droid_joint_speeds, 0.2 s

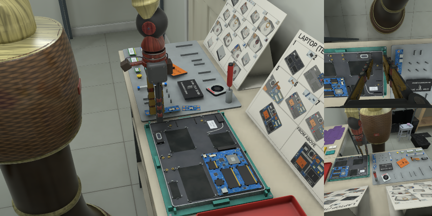R joints 16 19 49 101 0 11 -22, 436 -119 924, 0 0 -100, -9 100 0, 33. Torso joints 412. Camera 383 -1005 1539, 6 82 -56, 99 -10 -5

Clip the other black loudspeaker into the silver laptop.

[-0.67, -0.04, 0.00, 0.08, -0.03, -0.05, 0.71, 0.52, 0.000]
